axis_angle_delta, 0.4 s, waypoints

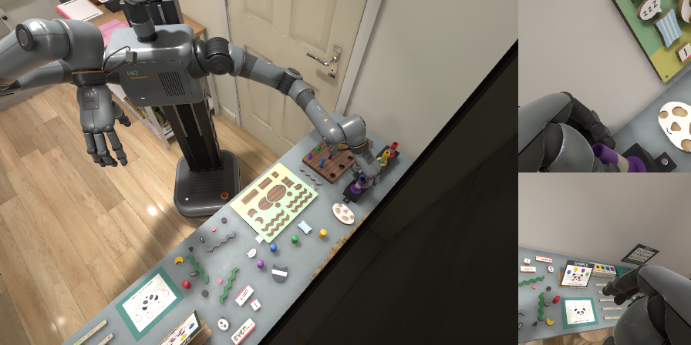R 499 2 461, 0 0 -100, 100 0 0, 96, tips 17 -13 122, 29 106 123, 6 107 125, -18 107 121. L 474 696 106, 0 5 -100, -80 -60 -3, 15, tips 17 -31 124, 25 -63 125, 6 -63 125, -13 -40 62. Base. Camera 935 311 967, -53 2 -85, 8 100 -3

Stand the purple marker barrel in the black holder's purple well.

right position: -0.1 0.0 0.1; rotation: -0.24 -0.87 -0.43 0.1; thumb: 0.0 0.0 0.0
left position: -0.2 -0.2 -1.6; rotation: 0.73 -0.68 -0.01 2.1; gripper: 1.4; thumb: 0.0 0.0 0.0; index: 0.0 0.0 0.0; ring: 0.0 0.0 0.0
base: 0.0 0.0 0.0
